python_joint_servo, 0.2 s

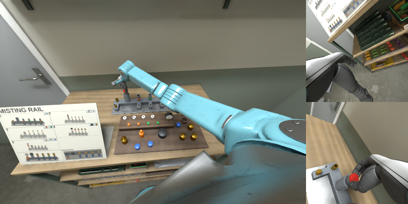R joints 67 7 -40 49 23 -67 23, 690 -148 995, 0 -2 -100, 100 4 0, 23, tips 16 28 124, 24 65 125, 6 65 125. L joints -58 34 11 111 23 -15 13, 150 400 754, 0 0 -100, -100 0 0, 96, tips 15 12 123, 21 -106 124, 4 -106 125. Torso joints 381. Base. Head -30 46. Camera 115 -40 1439, 61 -35 -71, -50 -87 0
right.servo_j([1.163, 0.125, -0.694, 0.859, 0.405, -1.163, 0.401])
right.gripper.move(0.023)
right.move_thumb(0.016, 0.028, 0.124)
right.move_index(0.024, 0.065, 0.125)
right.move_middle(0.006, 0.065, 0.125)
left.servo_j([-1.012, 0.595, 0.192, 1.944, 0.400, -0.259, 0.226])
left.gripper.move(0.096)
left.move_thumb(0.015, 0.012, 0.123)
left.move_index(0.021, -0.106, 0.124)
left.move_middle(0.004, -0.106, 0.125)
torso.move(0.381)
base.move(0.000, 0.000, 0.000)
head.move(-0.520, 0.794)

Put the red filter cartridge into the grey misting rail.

right.servo_j([1.145, 0.117, -0.697, 0.831, 0.396, -1.122, 0.400])
right.gripper.move(0.008)
right.move_thumb(0.017, 0.043, 0.120)
right.move_index(0.023, 0.059, 0.123)
right.move_middle(0.006, 0.058, 0.123)
